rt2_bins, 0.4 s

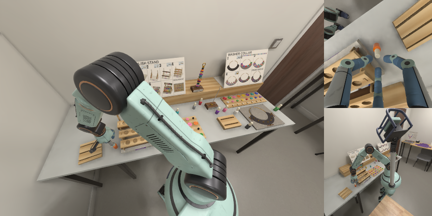R 463 193 908, 11 -6 -99, 99 1 11, 29, tips 0 -23 147, 20 12 146, -19 11 146. Base. Head -43 49. Camera 27 157 1557, 48 -45 -75, -68 -73 0

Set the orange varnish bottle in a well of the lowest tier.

0 128 128 127 128 128 128 203 128 128 128 128 128 128 128 128 128 128 128 128 128 128
